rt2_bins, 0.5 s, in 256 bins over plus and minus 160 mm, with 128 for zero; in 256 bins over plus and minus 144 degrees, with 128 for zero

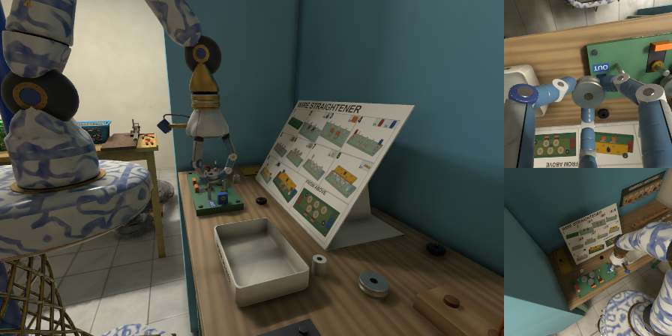R 365 -57 103, 1 -1 -100, 61 79 0, 34, tips 0 -24 146, 22 12 146, -22 12 146. Base. Camera 285 -586 280, 31 90 -29, 95 -32 1

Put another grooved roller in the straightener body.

0 136 213 122 128 128 134 221 128 128 128 128 128 128 128 128 128 128 128 128
